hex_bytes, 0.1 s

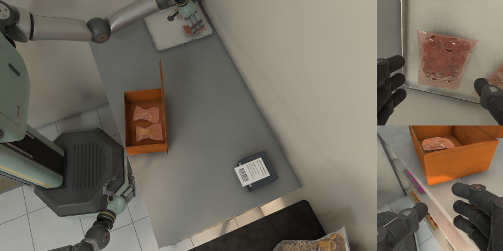R -245 1086 220, 19 43 88, 98 -4 -19, 30, tips 0 -24 144, 23 23 146, 0 23 146, -23 23 146. L 18 1111 987, 31 95 8, -49 9 87, 83, tips 0 51 145, 23 -50 147, 0 -50 147, -23 -50 146. Base. Camera 1929, 0 93 37, 100 0 0

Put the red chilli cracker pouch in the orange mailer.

800800800800800800C3280080080080080080080080080080080080080280B8237FF83C83756780080080080080F80080080F80080080F800800800800
